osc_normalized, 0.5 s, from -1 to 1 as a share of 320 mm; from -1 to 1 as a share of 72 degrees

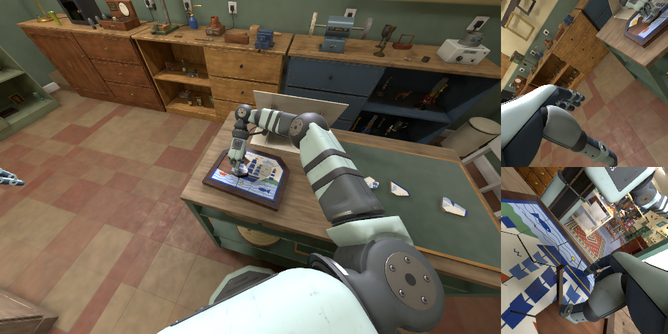R 504 -131 40, -13 8 -99, -77 62 15, 36, tips 13 6 105, 13 71 105, 5 38 52, -8 36 47. L 423 377 274, 1 0 -100, -87 50 -1, 81, tips 13 10 103, 18 -89 104, 3 -90 105, -11 -90 102. Base. Head -21 53. Camera 121 -27 565, 56 -22 -80, -37 -93 0

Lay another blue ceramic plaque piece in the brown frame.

[-0.017, -0.009, -0.021, 0.000, 0.000, 0.000, 0.49, 0.000, 0.000, 0.000, 0.000, 0.000, 0.000, 0.000, 0.000, 0.000, 0.000, 0.000, 0.000, 0.000, 0.000, 0.000, 0.000, 0.000, 0.000, -1.00, 0.000, 0.000, 0.000, 0.000, 0.000, 0.000, 0.000, 0.000, 0.000, 0.000, 0.000, 0.000, 0.000, 0.000, 0.000, 0.000, 0.000]
